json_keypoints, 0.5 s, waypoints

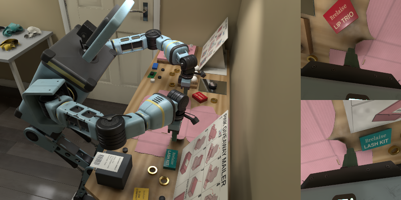R 588 -174 52, 0 -5 -100, -8 -100 5, 0. L 611 183 51, 1 5 -100, -6 -100 -5, 0. Base. Camera 627 -961 844, -15 79 -59, 98 19 0
{"right": {"points": [587.4, -167.9, 171.5, 588.7, -163.7, 51.2, 587.1, -183.6, 52.1]}, "left": {"points": [610.7, 177.0, 171.2, 610.8, 172.6, 50.8, 612.1, 192.6, 51.8]}, "base": [0.0, 0.0, 0.000]}

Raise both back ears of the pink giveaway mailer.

{"right": {"points": [586.0, -206.1, 163.3, 588.2, -177.9, 46.2, 586.8, -197.6, 43.1]}, "left": {"points": [612.9, 214.5, 161.9, 611.2, 185.7, 45.0, 612.4, 205.7, 41.8]}, "base": [0.1, 0.0, 0.000]}
